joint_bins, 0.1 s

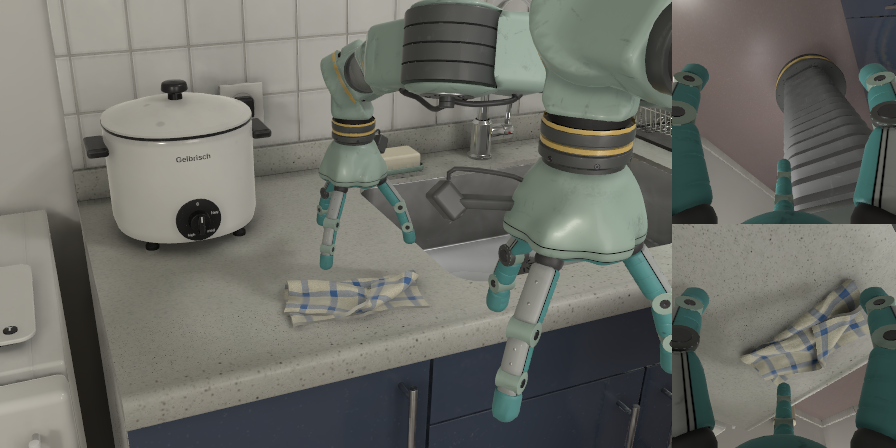R joints 99 8 107 93 58 84 -44, 392 -563 919, 0 0 -100, -20 98 0, 142, tips 0 -82 147, 71 41 146, -71 41 147. L joints 107 10 -91 95 -109 110 -42, 452 -22 1075, 0 0 -100, 0 -100 0, 142, tips 0 82 147, 71 -41 147, -71 -41 147. Torso joints 371. Camera 784 371 1398, -33 -85 -41, -93 37 0

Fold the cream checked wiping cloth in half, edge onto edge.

129 128 128 129 128 127 125 255 128 128 128 128 128 128 128 128 128 128 128 128 128 128 128 128 255 128 128 128 128 128 128 128 128 128 128
